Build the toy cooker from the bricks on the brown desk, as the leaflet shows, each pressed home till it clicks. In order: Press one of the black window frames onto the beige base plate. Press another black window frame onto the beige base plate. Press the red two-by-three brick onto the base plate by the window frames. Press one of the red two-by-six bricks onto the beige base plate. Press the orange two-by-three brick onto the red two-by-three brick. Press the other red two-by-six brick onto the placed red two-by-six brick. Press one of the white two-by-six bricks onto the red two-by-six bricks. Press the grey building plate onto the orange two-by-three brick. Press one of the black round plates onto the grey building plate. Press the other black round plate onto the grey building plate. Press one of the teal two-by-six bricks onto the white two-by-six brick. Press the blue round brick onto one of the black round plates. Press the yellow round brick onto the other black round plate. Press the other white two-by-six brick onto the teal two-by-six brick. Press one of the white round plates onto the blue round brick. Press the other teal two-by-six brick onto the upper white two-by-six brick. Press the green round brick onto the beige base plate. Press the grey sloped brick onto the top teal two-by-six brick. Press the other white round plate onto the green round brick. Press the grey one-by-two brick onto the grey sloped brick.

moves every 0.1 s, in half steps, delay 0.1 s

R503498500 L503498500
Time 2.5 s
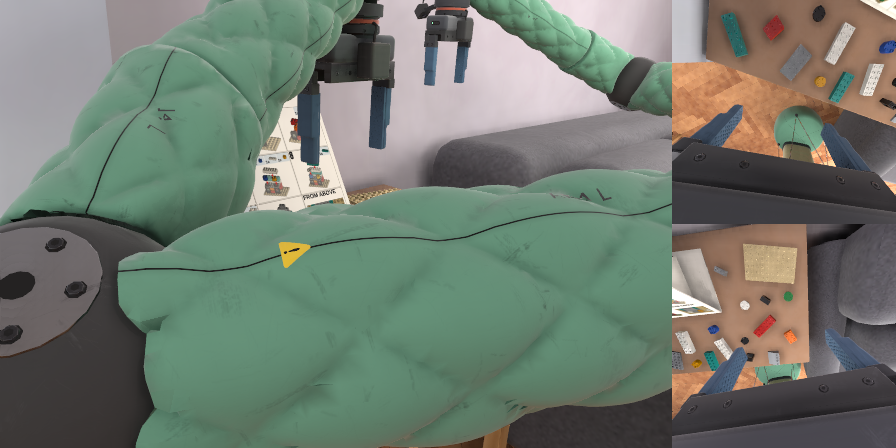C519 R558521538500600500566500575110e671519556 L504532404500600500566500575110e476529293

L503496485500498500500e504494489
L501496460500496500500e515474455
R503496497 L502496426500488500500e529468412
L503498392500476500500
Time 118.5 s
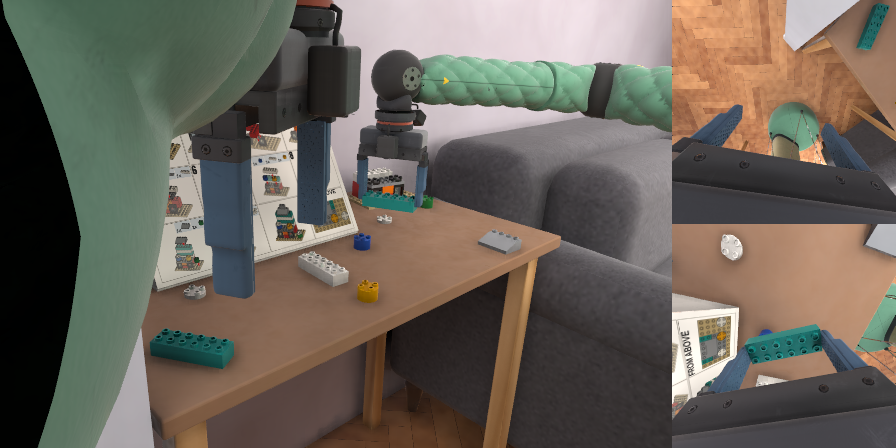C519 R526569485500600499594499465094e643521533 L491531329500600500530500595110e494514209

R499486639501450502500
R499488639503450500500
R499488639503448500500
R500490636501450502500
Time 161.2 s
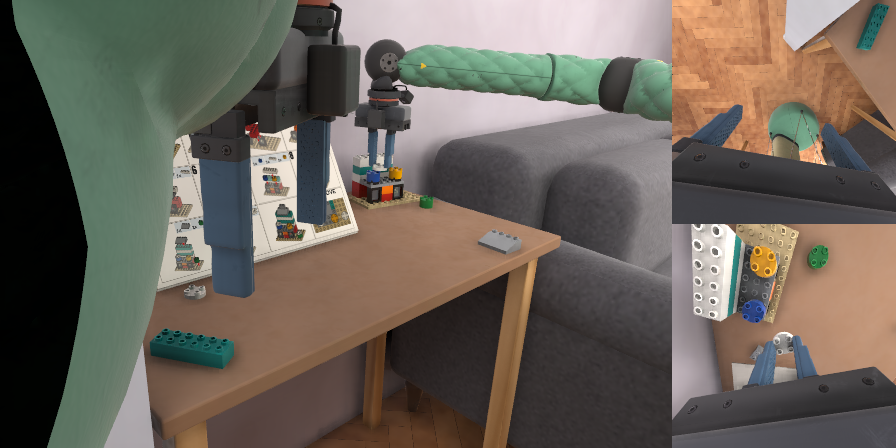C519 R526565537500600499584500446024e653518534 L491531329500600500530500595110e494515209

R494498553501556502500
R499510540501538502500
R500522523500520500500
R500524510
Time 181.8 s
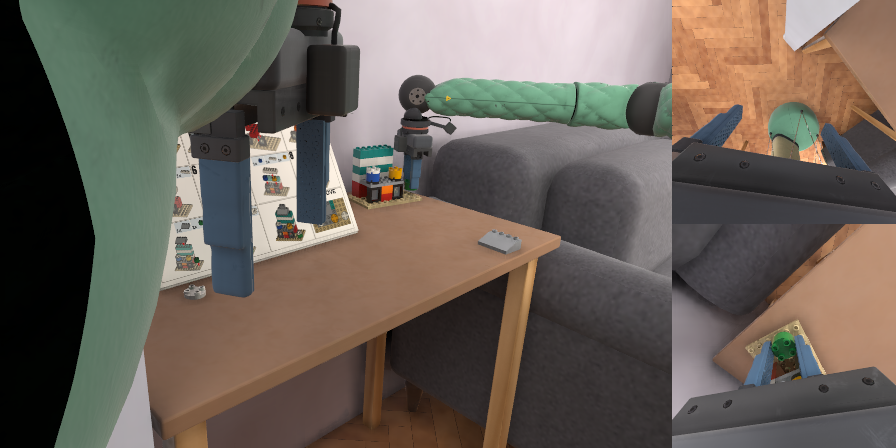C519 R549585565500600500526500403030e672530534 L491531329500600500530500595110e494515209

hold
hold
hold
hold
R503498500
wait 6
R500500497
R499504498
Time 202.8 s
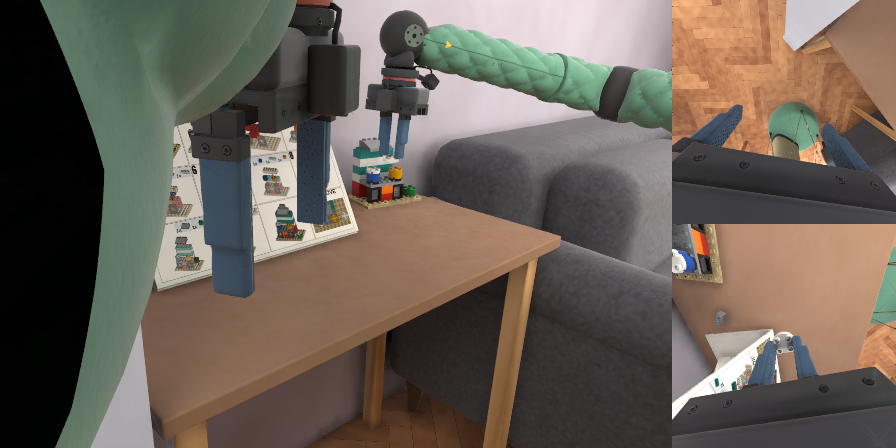C519 R530553505495600495575500434024e654523534 L491531329500600500530500595110e495514208

R563498619500520500500e568496502
R551498626500520500500
R536498628500518500500
R523508628500518500500
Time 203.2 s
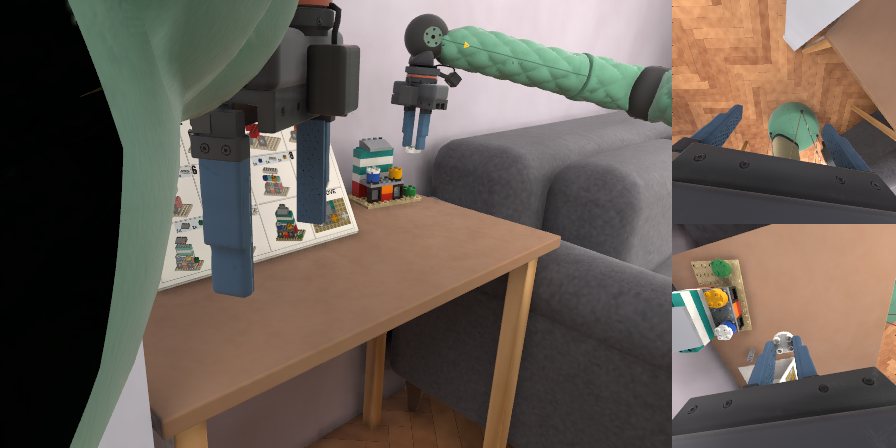C519 R543553530494600495565500424024e670523535 L491531329500600500530500595110e495514208

R516522618502516499500
R514544607503516500500
R511568586503512500500
R508590561501508502500
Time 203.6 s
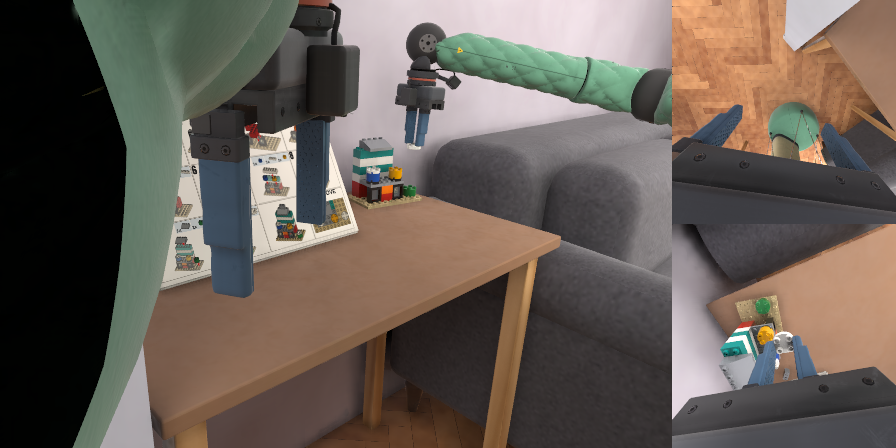C519 R547558555495600496555499417024e673524534 L491531329500600500530500595110e495514208

R506602539501506502500e492532499
R504586517
R502558506
R502528499
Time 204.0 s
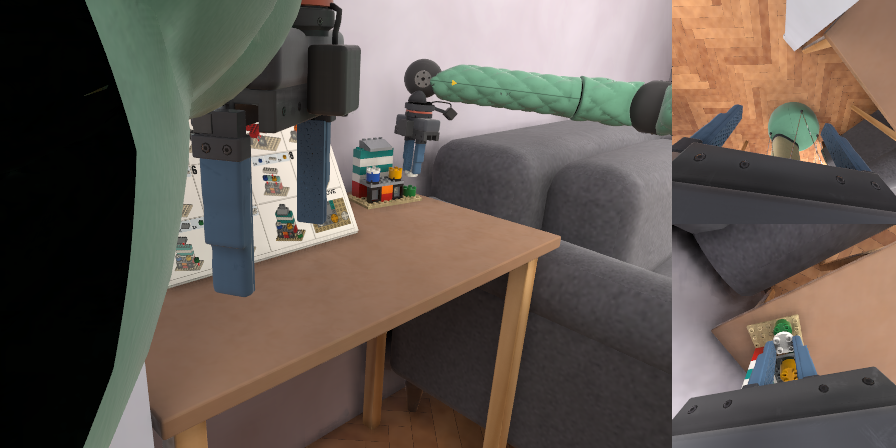C519 R548577564494600496551500414024e674530534 L491531329500600500530500595110e495514208

hold
hold
hold
hold
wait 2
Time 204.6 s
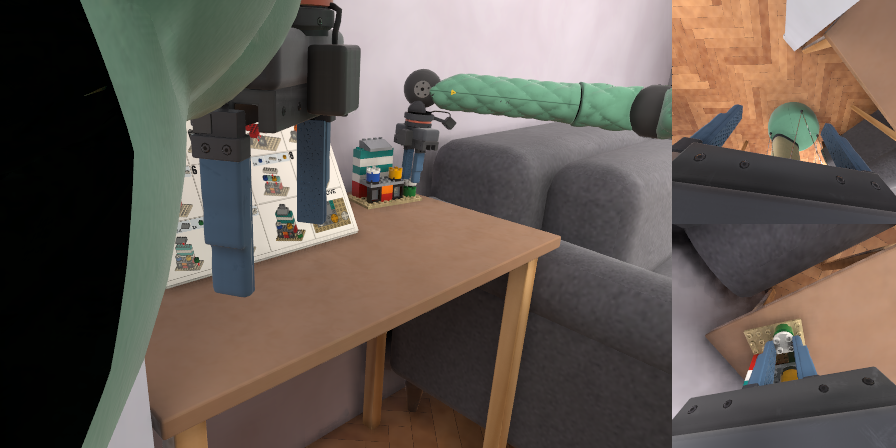C519 R548581564494600496551500414024e674532534 L491531329500600500530500595110e495514208

R500498497
hold
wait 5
R501500502
R503502503500502500500
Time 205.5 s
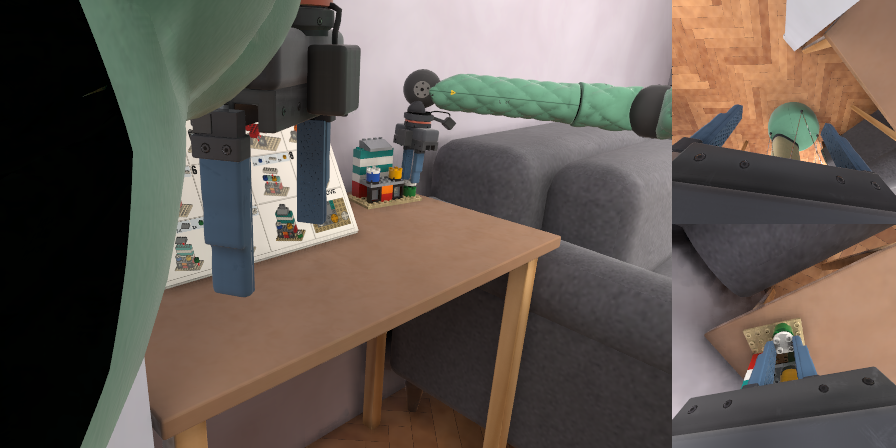C519 R548581564494600496551500414024e674532534 L491531329500600500530500595110e495514208

R503506500
R503506500
R502508499
R502510499
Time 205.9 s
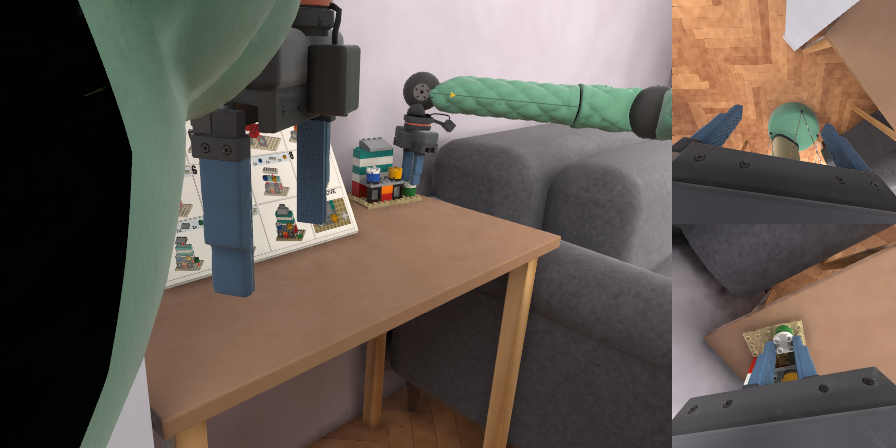C519 R548583565494600496551500414024e674532534 L491531329500600500530500595110e495514208

R503514497
R504516499499500498500
R503516500
hold
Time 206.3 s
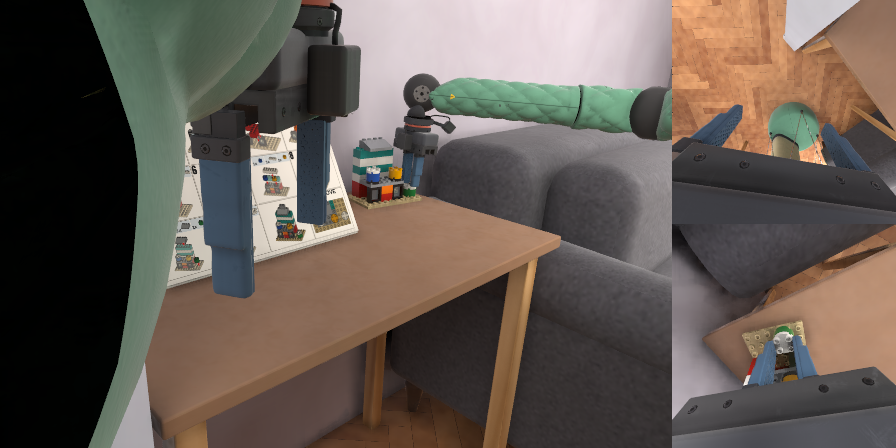C519 R548584565494600496551500414024e674533534 L491531329500600500530500595110e495514208

hold
R503504500
R502498499500500500515
R500498500500500500508
hold
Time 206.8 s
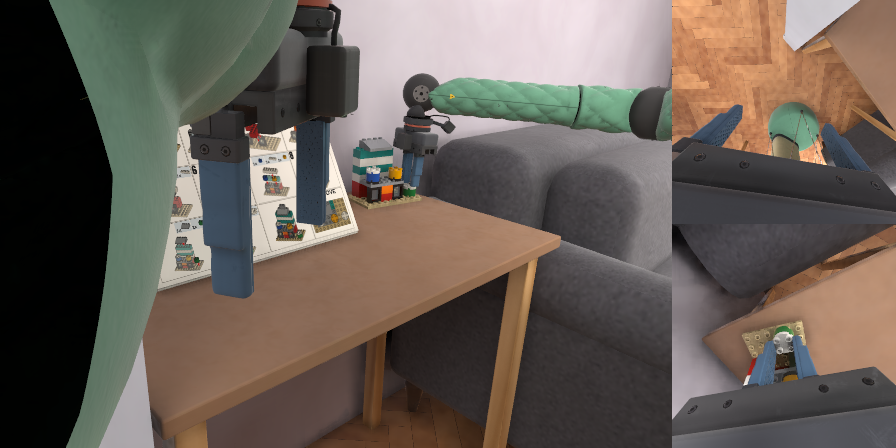C519 R548584565494600496551500414024e674533534 L491531329501600500530500595110e494514209

hold
R504494499
hold
hold
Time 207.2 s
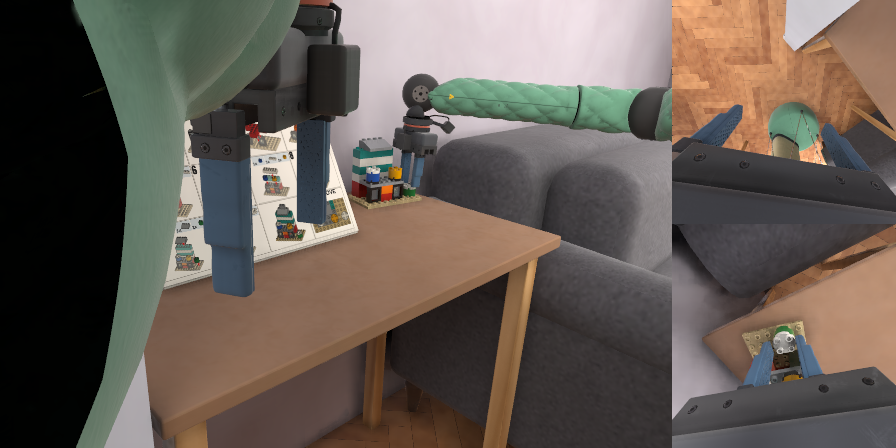C519 R548584565494600496551500414032e674533534 L491531329500600500530500595110e495514208

hold
R502478499500502500540
R502456496500504500500
R500432487502514499500
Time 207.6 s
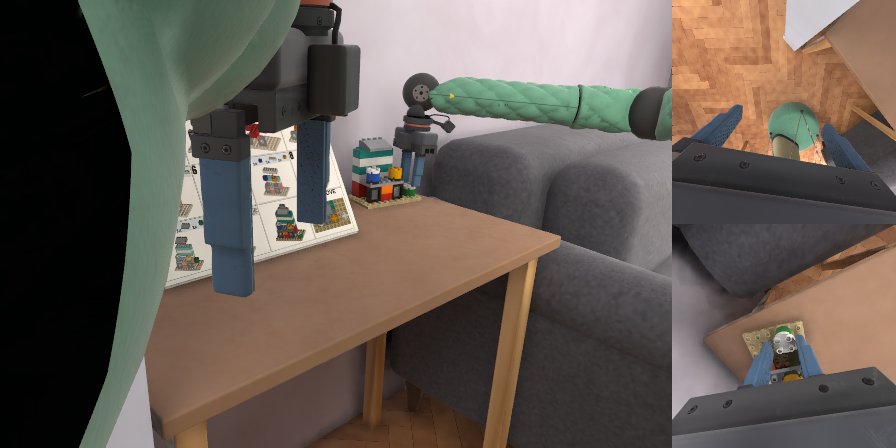C519 R548582565494600496550500414032e674532534 L491531329500600500530500595110e495514208

R500422477502526499500
R499424460502542496500
R497440446501552494500
R495454430501558494500
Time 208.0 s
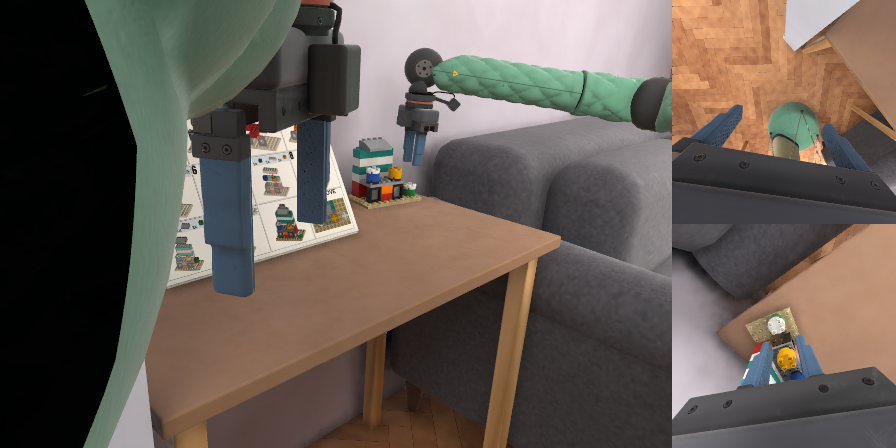C519 R548568560495600498534500406043e673527534 L491531329500600500530500595110e495514208

R495468417501562494500
R494480404499568493500e473492501
R491488399498572491500e470494501
R484494400497570493500
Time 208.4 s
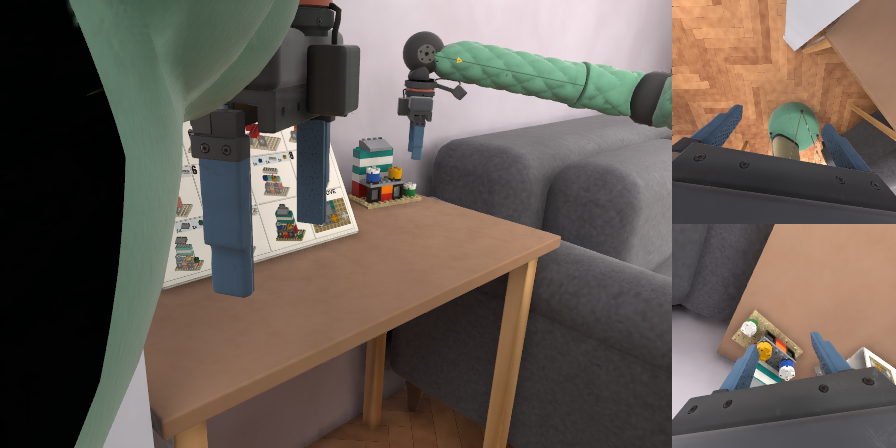C519 R546561543499600500489500401072e671525534 L491531329500600500530500595110e495514208

R474498408498566494500
R466500430498560494500
R454498450496554495500
R441498481495552497500
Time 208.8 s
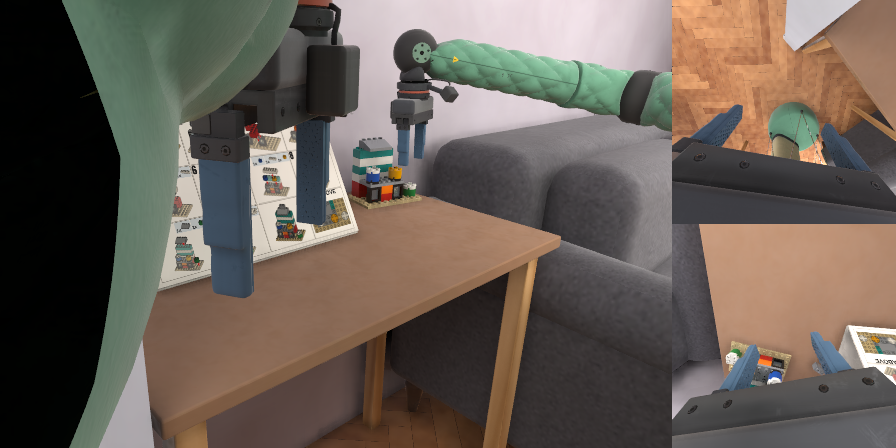C519 R541561524504600498445501417072e663525534 L491531329500600500530500595110e495514208

R433498506495552497500
R427500531495558497500
R423506544495564497500
R428518548496564498500
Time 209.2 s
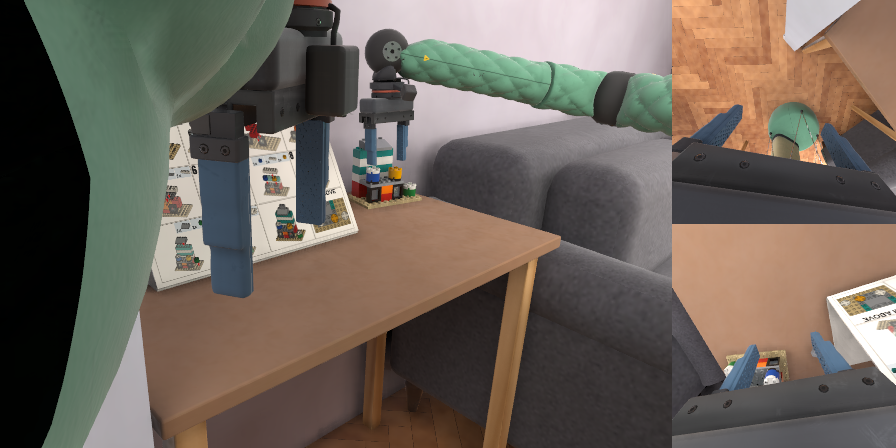C519 R527561524505600493417500445072e649526533 L491531329500600500530500595110e495514209

R439530542497558500500
R454548532496546501500
R468560524497534500500
R483562514498520501500e477524493
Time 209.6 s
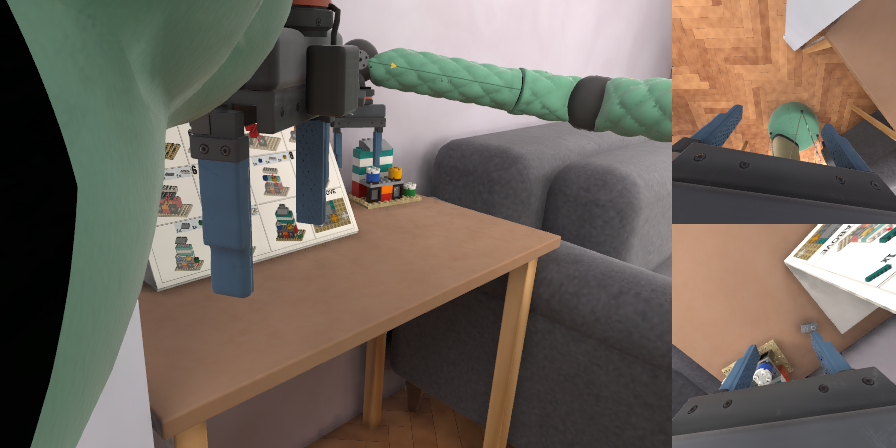C519 R513567533503599487401501483072e637529531 L491531329500600500530500595110e495514208

R495552507501508502500
R503530503
R503508500
hold
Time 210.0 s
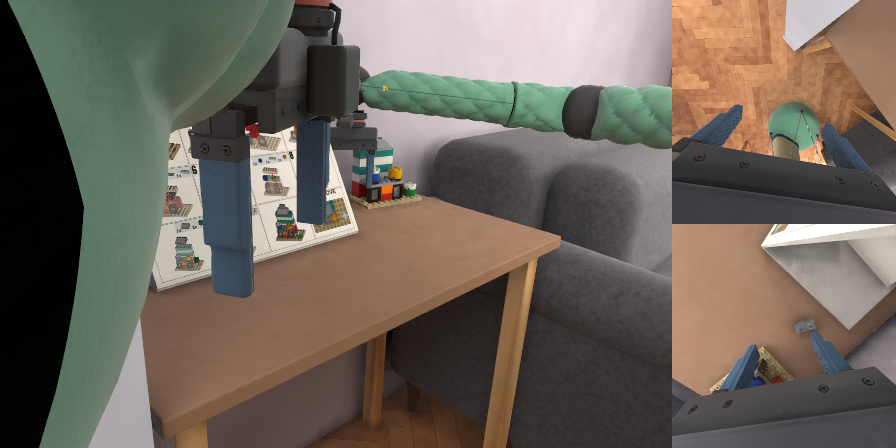C519 R510578535502599487400501492072e636533530 L491531329500600500530500595110e495514208

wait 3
R503498500
hold
hold
R491510495501496502500
R480526491503492500500
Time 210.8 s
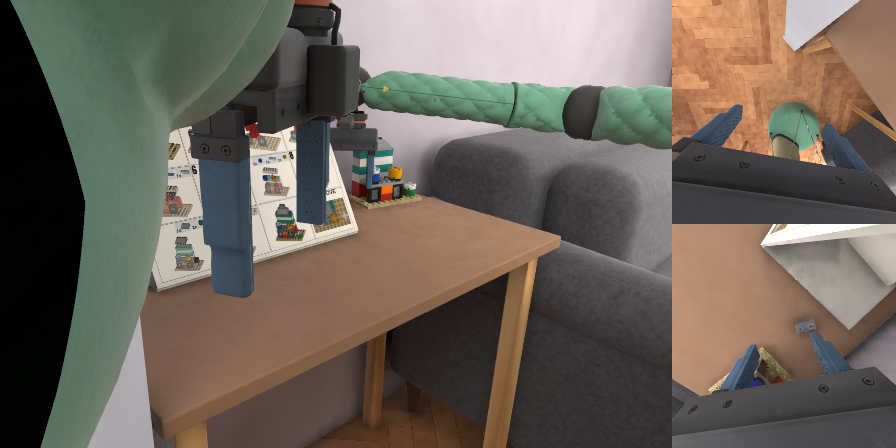C519 R510579535501599487400500492072e636533530 L491531329500600500530500595110e495514209

R478534489503488500500
R482536491504490502500
R492534496504494502500
R499534498
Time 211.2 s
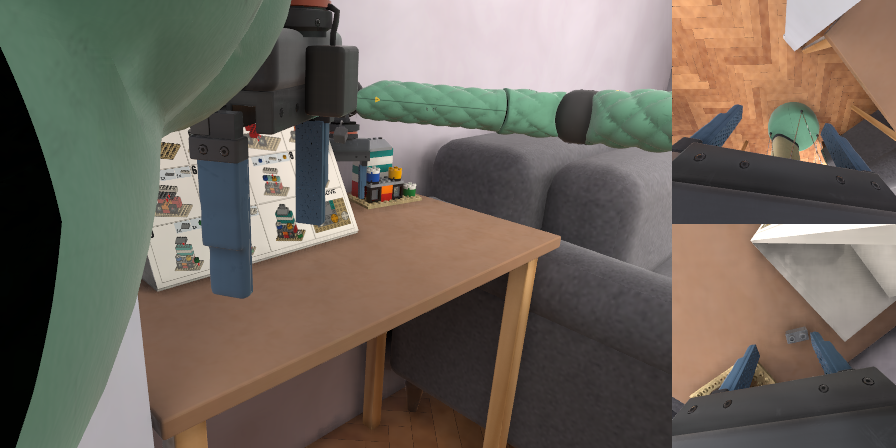C519 R506585533502599489401500485072e632535529 L491531329501600500530500595110e495514209

R503520500
hold
hold
hold
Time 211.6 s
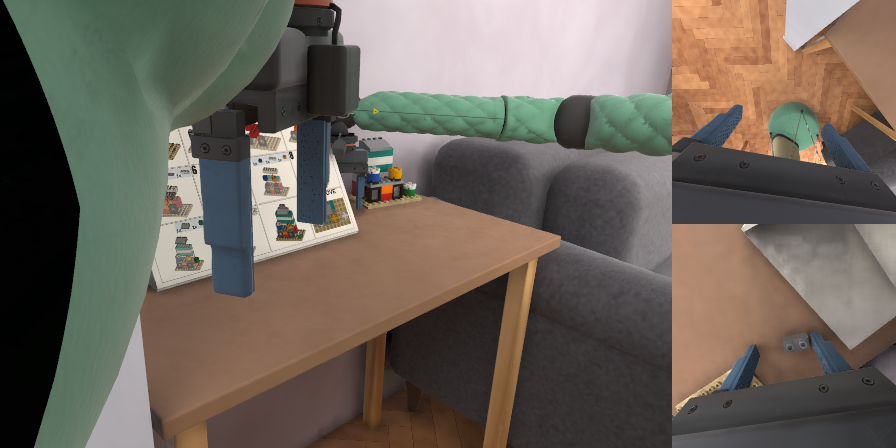C519 R506590533502599490401500484072e631537529 L491531329500600500530500595110e495514209

hold
R503498500500500500460
R503498500500500500460
R502496499500500500460
R502496499498500501460
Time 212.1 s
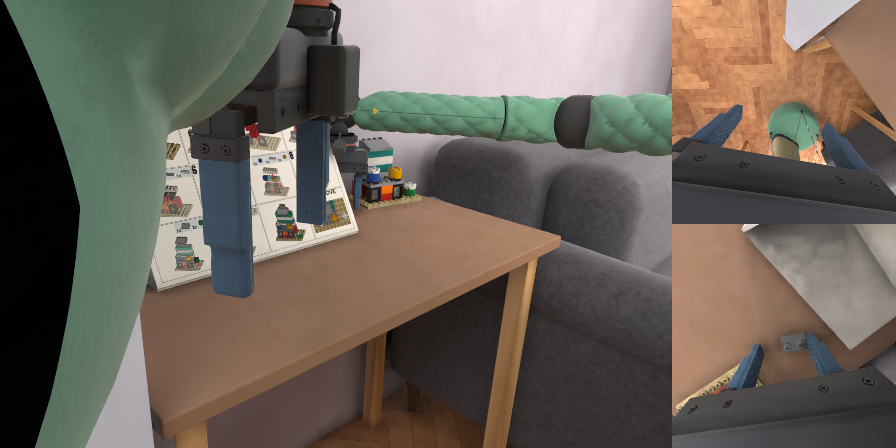C519 R506590533502599490401500484049e631537529 L491531329500600500530500595110e495514209

R503496500498500501469
R503498500500500500500
R503494500
R502486499
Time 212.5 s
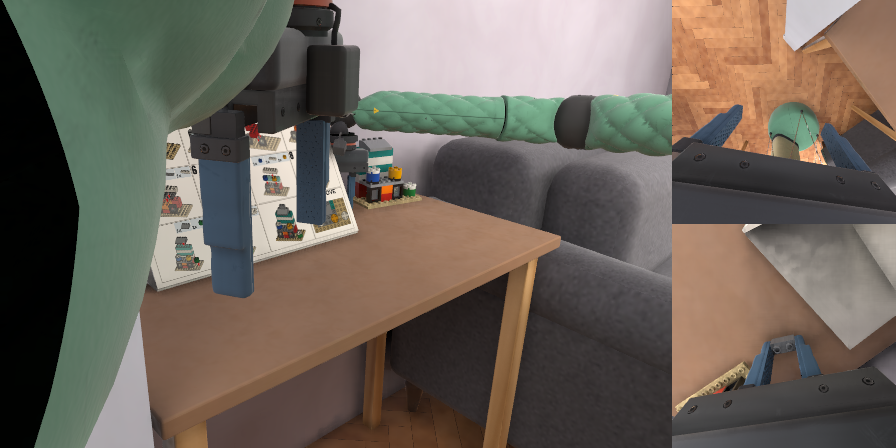C519 R506590533501599490401500484030e631537529 L491531329500600500530500595110e495514209

R504476502500502500500
R509468505500508500500
R516458510497516500500
R520452512496520501500
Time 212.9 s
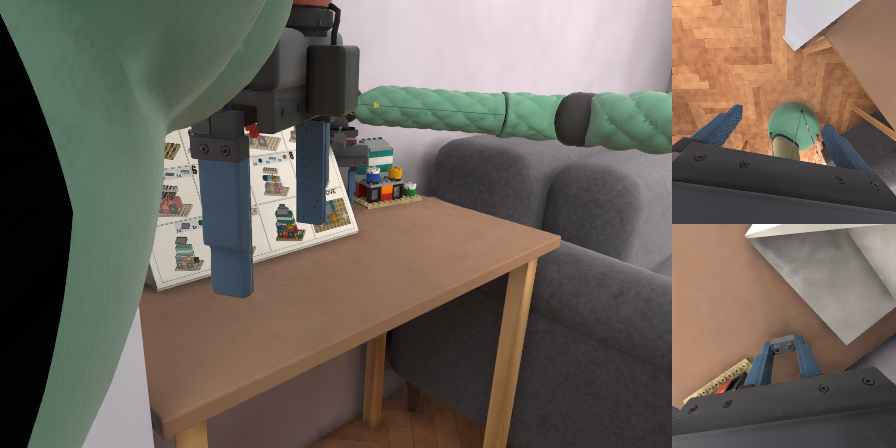C519 R506586533501599490401500487030e632536529 L491531329500600500530500595110e495514209

R528446503497514500500
R539444484499502498500
R561446464500480500500
R587454445500456500500
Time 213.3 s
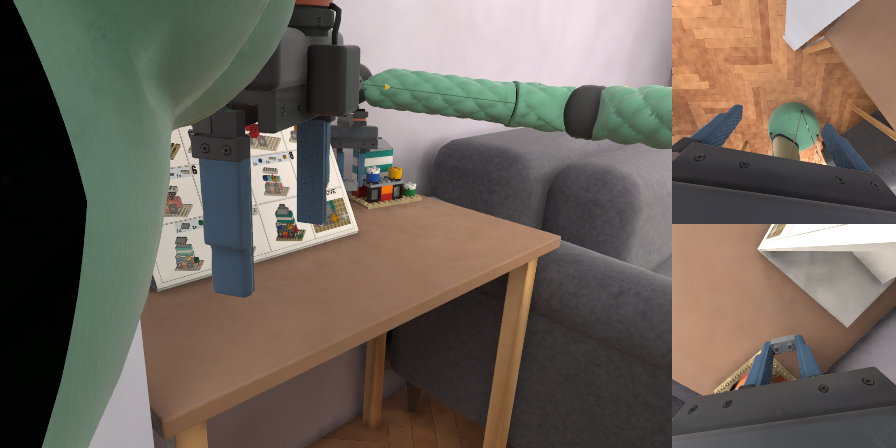C519 R512576533501599488400500496030e637532531 L491531329500600500530500595110e495514208

R601462434500438500500
R591470431499428498500
R569474426499424498500
R544476418499424498500
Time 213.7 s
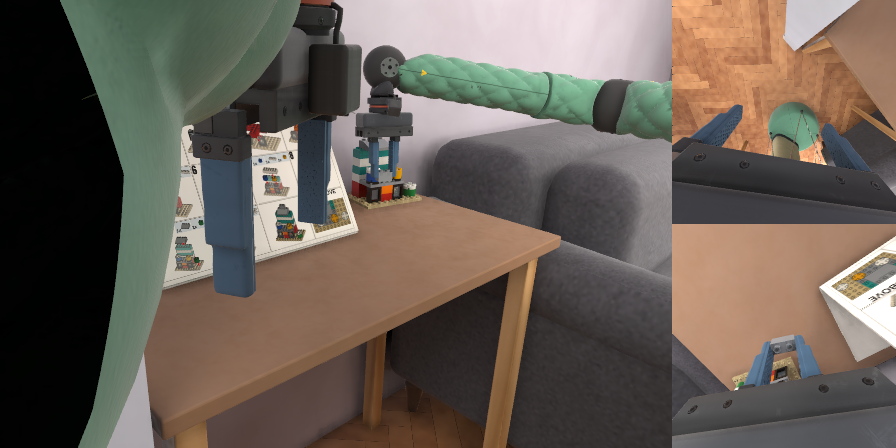C519 R529568521504599490409500458030e652529534 L491531329500600500530500595110e495514208

R517474409499424498500
R490474402499420498500e451470496
R469476404499420498500e430452493
R457478412498420501500e419464489 Le492500506
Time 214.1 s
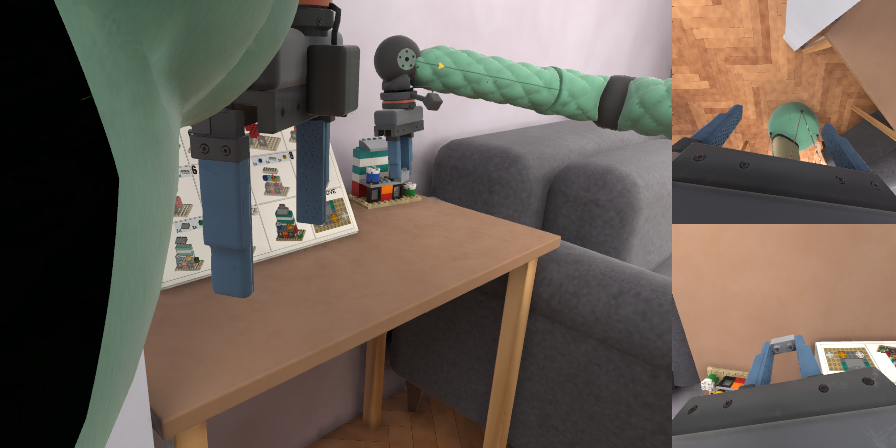C519 R534563502510599494446500416030e650526533 L491531329500600500530500595110e495514208

R448480416498422501500e412462484 Le492506506
R443480430498428501500e411456479
R445472457498434501500e425464481
R455476498500444503500e446484484
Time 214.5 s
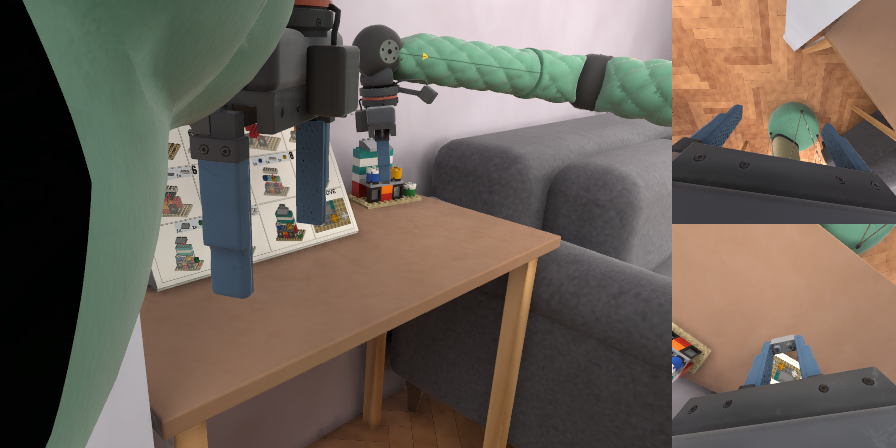C519 R523559485512599500500500400030e634516531 L491531329500600500530500595110e494514209

R472476541500444503500e479490494
R490480577501436502500
R501482600500426500500
R508484605500422500500
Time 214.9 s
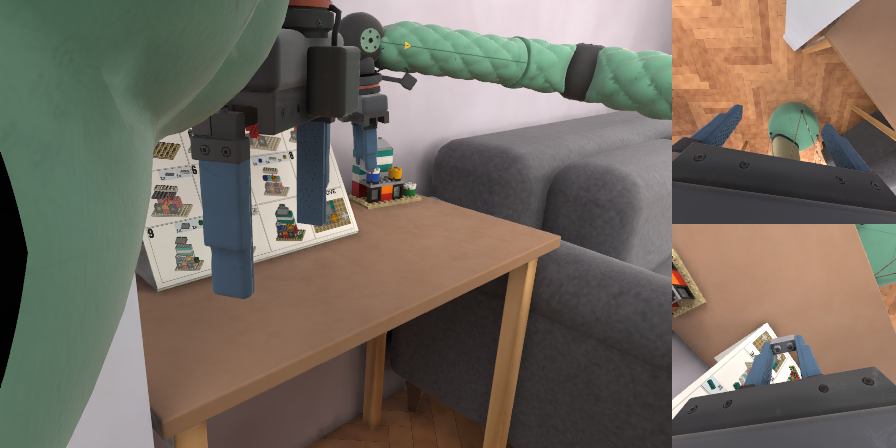C519 R516555492510599504542500409030e630512529 L491531329500600500530500595110e494514209

R513486605501420502500
R516486605500420503500
R516488605500420500500
R515490604500420500500e531498506
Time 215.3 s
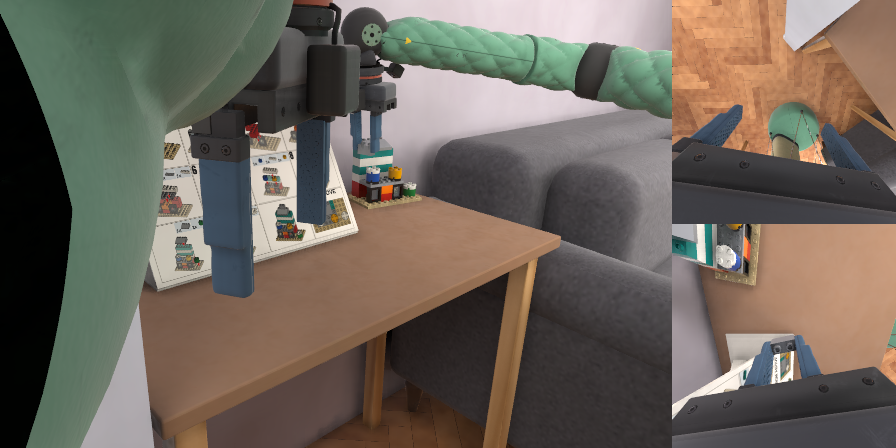C519 R517552514506599509585500447030e638512531 L491531329500600500530500595110e494514209

R516488605501420502500e528498506
R516488605501420502500e529498505
R517490607501422502500
R515486614500422500500
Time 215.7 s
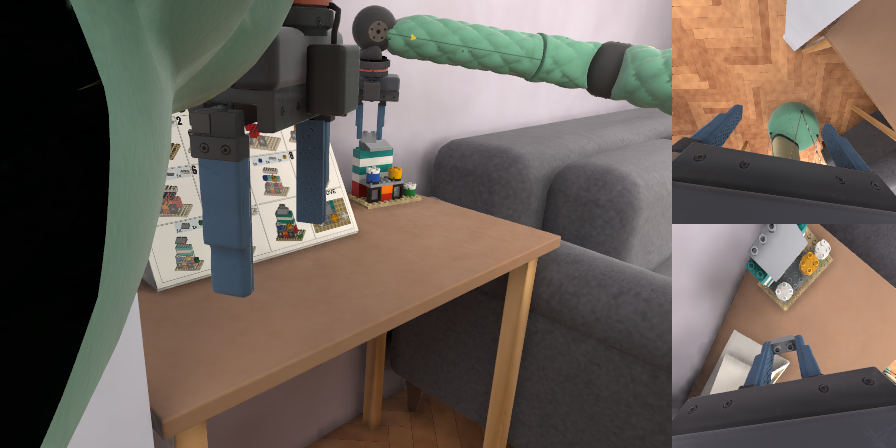C519 R520550536500599510600500502030e646511533 L491531329500600500530500595110e495513208

R517488613500436500500
R517496610501456502500
R515508588501474502500
R510520551500488500500
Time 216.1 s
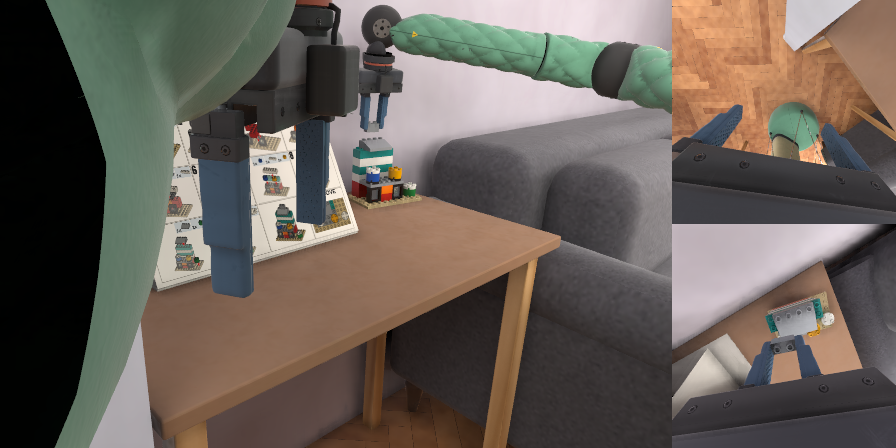C519 R523549560495600508589500546030e649511533 L491531329500600500530500595110e495514208

R504520520
R502510506
hold
R503496497501500502500
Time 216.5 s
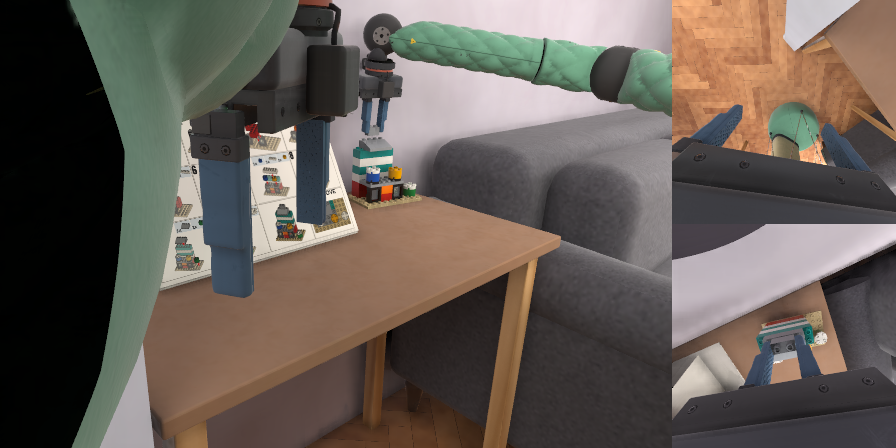C519 R524552567495600508586500551030e649513533 L491531329500600500530500595110e495514208

hold
R503498500
hold
hold
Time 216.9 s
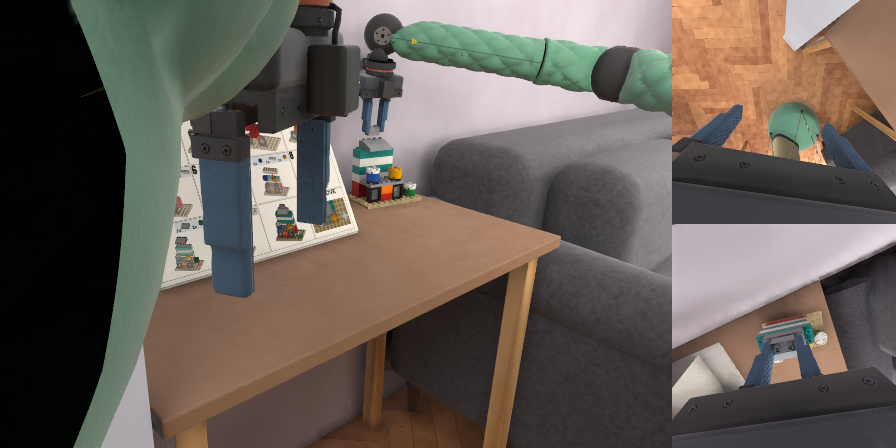C519 R524552567494599509586501551030e650513533 L491531329500600500530500595110e495514208

hold
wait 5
R503500497
R503502495502498499500
R503504497
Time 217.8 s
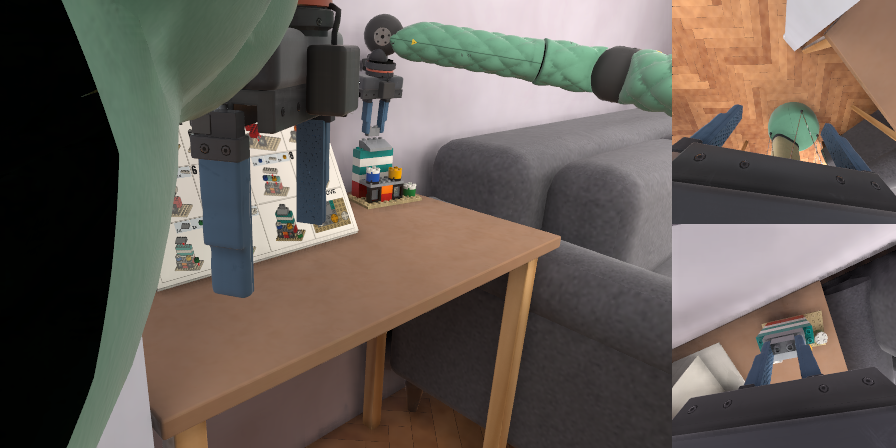C519 R524553566494599509586500551030e650513533 L491531329500600500530500595110e495514208

R503506500
R503508500
R503510500
R503508500
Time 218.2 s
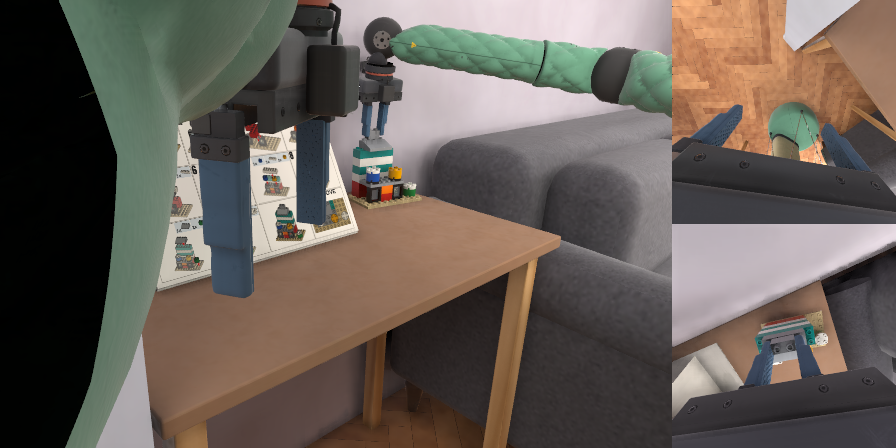C519 R524554566495599509586500552030e650514534 L491531329500600500530500595110e495514208

R503510500
hold
hold
R503502500
R503498500500500500514
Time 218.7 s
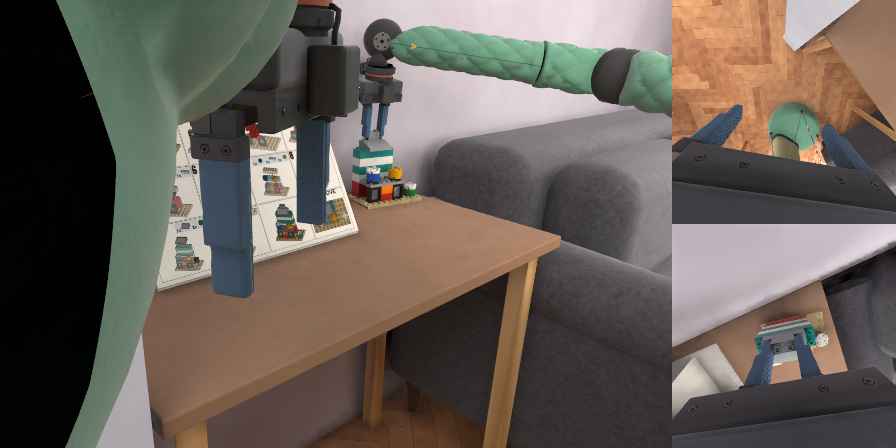C519 R524555566495599510586500552030e650514534 L491531329500600500530500595110e495514208

R503496500500500500509
hold
hold
hold
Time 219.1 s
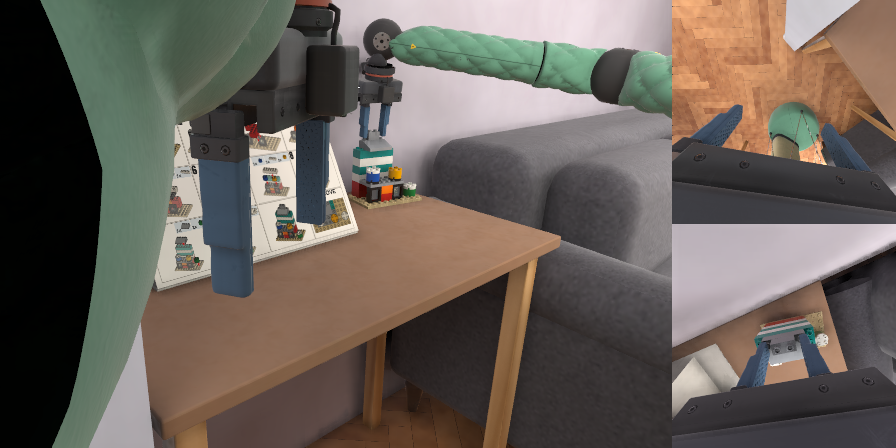C519 R524555566495599509586499552039e650514534 L491531329500600500530500595110e495514208

hold
hold
hold
R503480500500500500540
R504458499500500500540
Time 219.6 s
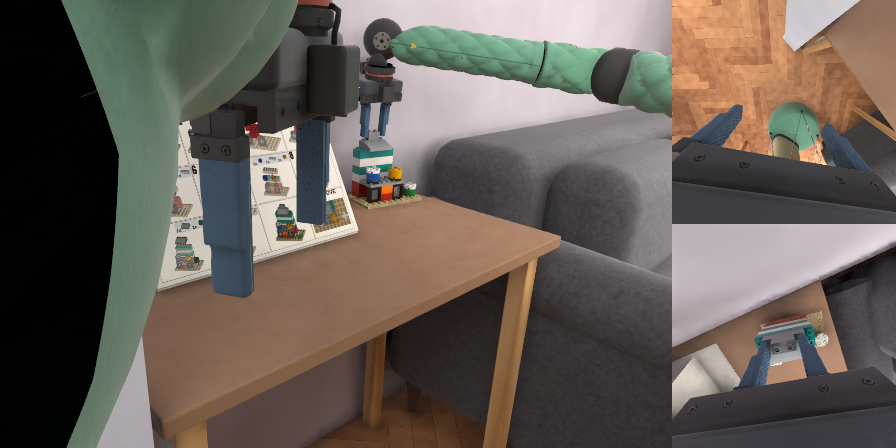C519 R524555566495599509586499552039e650514534 L491531329500600500530500595110e495514208

R508446491500500500540
R512440480500500500540
R521434462500500500531
R531426446
